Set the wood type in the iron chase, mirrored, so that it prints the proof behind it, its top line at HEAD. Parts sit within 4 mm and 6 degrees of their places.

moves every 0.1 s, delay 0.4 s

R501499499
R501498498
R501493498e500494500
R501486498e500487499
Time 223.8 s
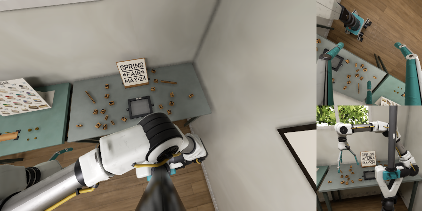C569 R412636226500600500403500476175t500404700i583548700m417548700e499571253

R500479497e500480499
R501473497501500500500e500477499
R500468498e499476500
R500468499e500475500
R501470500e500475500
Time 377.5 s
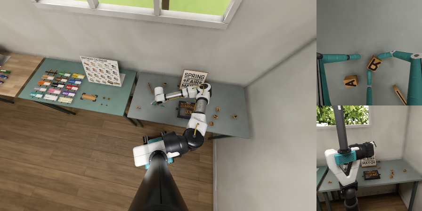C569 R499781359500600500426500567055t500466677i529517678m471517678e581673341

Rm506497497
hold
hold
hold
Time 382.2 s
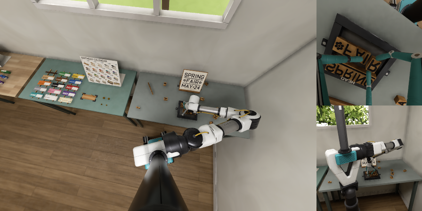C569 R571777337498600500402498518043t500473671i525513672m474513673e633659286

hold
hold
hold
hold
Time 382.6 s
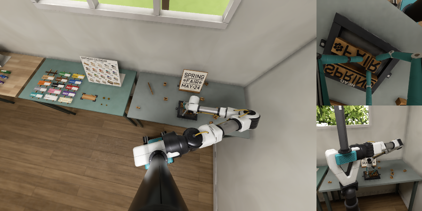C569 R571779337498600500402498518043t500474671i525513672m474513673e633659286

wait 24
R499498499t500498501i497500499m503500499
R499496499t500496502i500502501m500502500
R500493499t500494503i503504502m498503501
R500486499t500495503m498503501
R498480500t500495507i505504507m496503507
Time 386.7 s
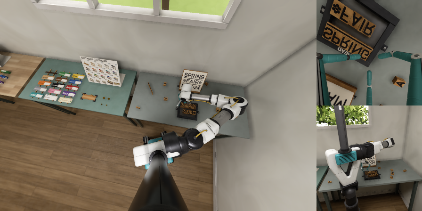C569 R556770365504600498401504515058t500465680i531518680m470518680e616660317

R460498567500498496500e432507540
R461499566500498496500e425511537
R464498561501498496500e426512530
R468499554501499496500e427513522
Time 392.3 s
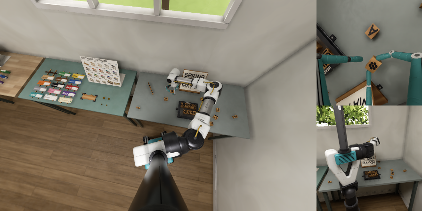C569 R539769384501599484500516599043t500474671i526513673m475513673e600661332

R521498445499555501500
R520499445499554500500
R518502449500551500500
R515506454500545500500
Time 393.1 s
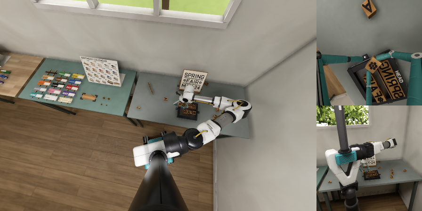C569 R553769348484599496596516523043t500474671i526513673m475513673e629660295

hold
R500500497
hold
hold
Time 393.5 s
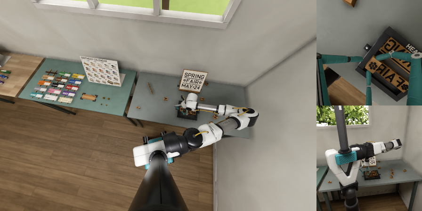C569 R556772339484599501598516491043t500474671i526513673m475513673e632659288

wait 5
R499500499
hold
hold
R499499499
hold
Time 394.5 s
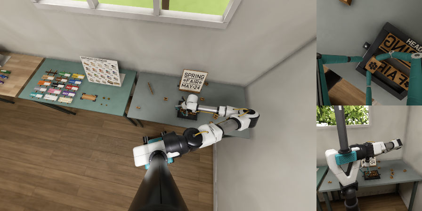C569 R556773339484599502598516489043t500474671i526513673m475513673e633659288

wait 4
R499501499500499499500
R498504500500497499500
R498506500
R499506499
R501504498500499500500
R502502498
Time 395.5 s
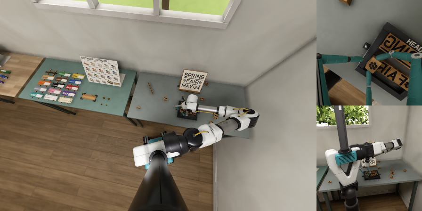C569 R556773339484599502598516489043t500474671i526513673m475513673e632660289

R502500499
R501501499
R500503499
R499507499
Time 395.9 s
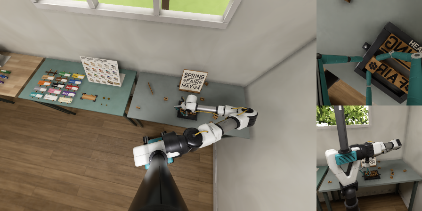C569 R556776339485599501598515492043t500474671i526513673m475513673e632660290

R499509499
R499509498
R500505498
hold
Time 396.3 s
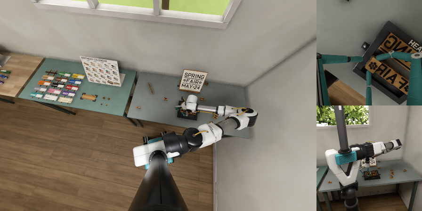C569 R557777339485599501598515492043t500474671i526513673m475513673e632660290

hold
hold
hold
hold
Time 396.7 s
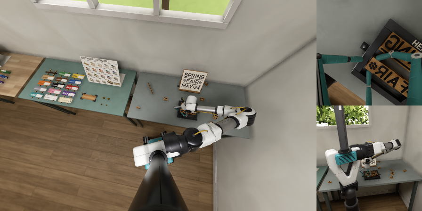C569 R557780339485599501598515492043t500474671i526513673m475513673e631661291

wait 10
R499498499t500499501i497501499m503500499
R499496499t500496502i500502501m500502501
R499492499t500494502i502504501m497503501
R499486499t500495502i503504501m497504501
R498479500500499500500t500501494
R494475503500494500500t500508494i501500500m499501500
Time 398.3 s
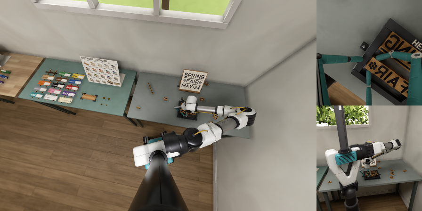C569 R557780339485599501598515492045t500472672i526513673m474513673e631661291

R488474508500487499500t500500501i498499499m502499499
R480482516500477499500t500502498i493496492m507496492
R471490523500467498500t500506498i496498494m504497494e481502542
R463496531500457498500i494496496m506496496e471503556
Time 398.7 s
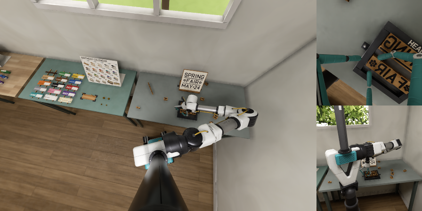C569 R556774339484599501599516494050t500472668i529517674m471517674e632660289

R456498537501450497500t500502499i497498499m503498499e461502565
R453499539501446498500t500503498i493496498m507496498e455501565
R451499539502444498500t500501500i498499500m502499500e451499561
R452498538502443499500t500502500i499499500m501500500
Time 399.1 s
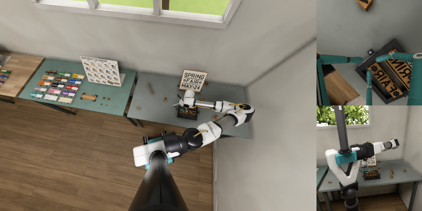C569 R548769347487599496594514530037t500478667i523513667m477513667e626661302

R452498538503443499500t500499501i501501501m499501501
R452498538503444499500t500499501
R452498537503444499500m500500501e444500539
R452498538503444500500e446498533
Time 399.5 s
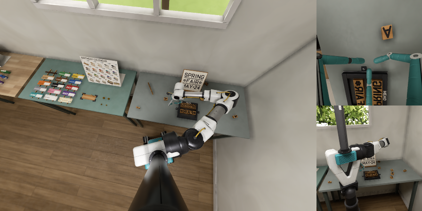C569 R532770360494599491555511583029t500479667i518510667m482510666e608661324

R452498538503443501500e447499528
R453499537503443501500e449501523
R453499537503443502500e447503521
R453499537503443502500e449504517
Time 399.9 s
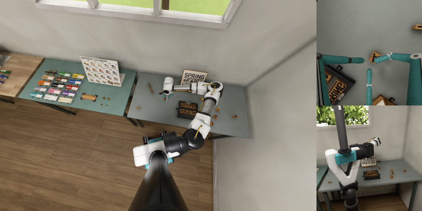C569 R516769374501600492489508599030t500478668i518511667m482511667e588661339

R453498538502443502500e449505513
R454498538502444502500e449507510
R455499537502444503500e449510508
R458504534501448503500e450514504
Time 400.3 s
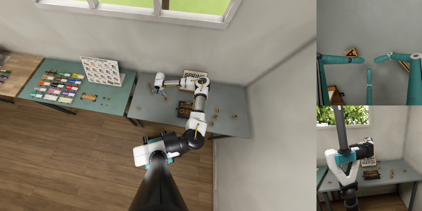C569 R499769388503600496427505568030t500478668i518511667m482511667e570661347

R463507530501454502500e451516501
R470508524501463502500e457516499
R477509518501471501500e463514497
R485506512501481501500
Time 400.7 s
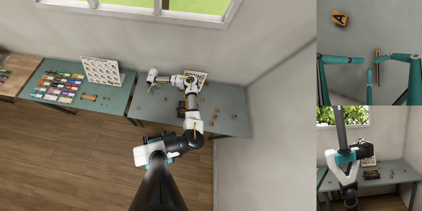C569 R483770402502600499400502507030t500478668i518511667m482511667e551664350

R491504506501489501500
R496500502501495500500
R498499500501498500500
hold
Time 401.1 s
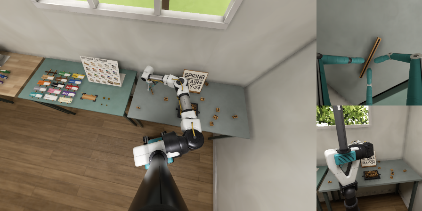C569 R475773409500600499405500468030t500478668i518511667m482511667e537669349

hold
hold
hold
hold
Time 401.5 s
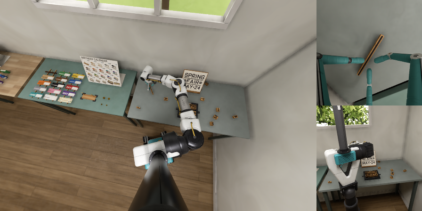C569 R474774411500600500407500464030t500478668i518511667m482511667e536670349

R500507496
R500516495
R500522495
R499520497
R499514498
R499509498t500503500i498499500m502499500
R499505499t500508500i493496500m507496500
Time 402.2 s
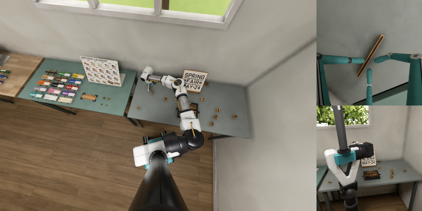C569 R474778410500600500407500464030t500478668i518511667m482511667e535673349

R499502499t500501500i500499500m501499500
Rt500503498i496498498m504498498
Rt500505498i495497498m505497498
R500499498t500506498m506497498
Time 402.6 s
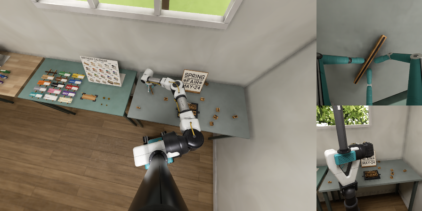C569 R474783409500600500407500464027t500480668i517510667m483510667e534676348

hold
Rt500504498m502497499
Ri498497499
hold
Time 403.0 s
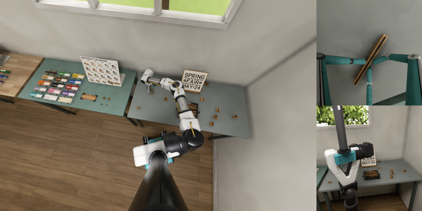C569 R473784410500600500407500464015t500486666i512507666m489507666e533676348

hold
R500499498
hold
hold
